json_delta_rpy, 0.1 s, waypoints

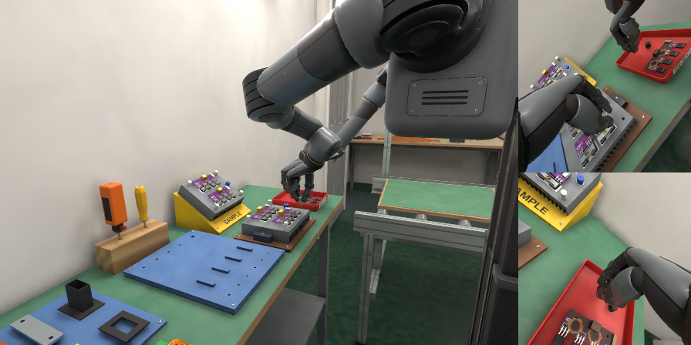R 558 -412 48, -1 1 -100, 100 8 -1, 2, tips 17 37 123, 25 59 125, 6 54 123, -14 43 56. L 429 -224 89, 0 1 -100, -97 25 0, 4, tips 17 -36 123, 24 -57 124, 6 -55 124, -14 -43 57. Base. Camera 38 665 414, 51 -82 -24, -85 -52 -2

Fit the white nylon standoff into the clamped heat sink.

{"right": {"position": {"x": 0.4, "y": 0.6, "z": 0.5}, "rotation": {"roll": 0.0, "pitch": -0.1, "yaw": 0.5}, "grip": 0.00, "thumb": {"thumb_x": 1.2, "thumb_y": 7.7, "thumb_z": -2.3}, "index": {"index_x": -1.0, "index_y": -9.5, "index_z": -3.5}, "middle": {"middle_x": 0.0, "middle_y": 0.4, "middle_z": 0.9}, "ring": {"ring_x": 0.2, "ring_y": -0.6, "ring_z": 0.3}}, "left": {"position": {"x": -6.0, "y": -13.5, "z": -14.4}, "rotation": {"roll": -0.5, "pitch": 0.0, "yaw": -0.5}, "grip": 0.00, "thumb": {"thumb_x": 0.0, "thumb_y": -10.0, "thumb_z": -3.0}, "index": {"index_x": 0.0, "index_y": 5.2, "index_z": -1.8}, "middle": {"middle_x": 0.0, "middle_y": 5.6, "middle_z": -2.7}, "ring": {"ring_x": 0.1, "ring_y": 0.4, "ring_z": 0.0}}, "base": {"forward": 0.1, "left": 0.0, "turn_left": 0.0}}
